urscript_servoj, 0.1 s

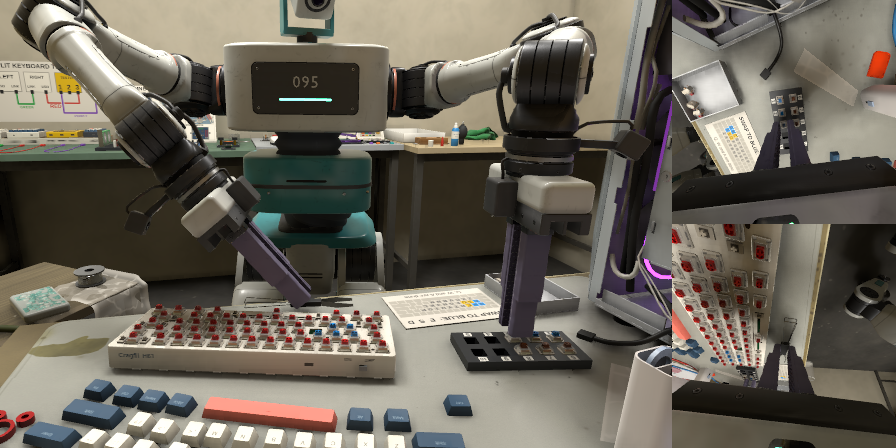R joints 110 24 -131 88 -22 36 108, 502 8 30, -1 64 -77, -100 -3 0, 14. L joints 104 31 -114 65 -72 80 122, 586 255 36, 0 0 -100, 100 4 0, 14. Torso joints 204. Base. Camera 1025 47 270, -96 2 -27, 1 100 1
servoj([1.9238, 0.4106, -2.2923, 1.5344, -0.3887, 0.6255, 1.8854]) # right
rq_move(228) # right
servoj([1.8069, 0.5427, -1.9939, 1.1312, -1.2554, 1.3940, 2.1250]) # left
rq_move(228) # left
set_torso([0.204])
set_base([0.000, 0.000, 0.0000])

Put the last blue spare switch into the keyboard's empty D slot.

servoj([1.9056, 0.4097, -2.2950, 1.5337, -0.3932, 0.6116, 1.8762]) # right
rq_move(255) # right
servoj([1.7990, 0.5429, -1.9960, 1.1325, -1.2588, 1.3847, 2.1289]) # left
set_base([0.000, 0.000, 0.0002])
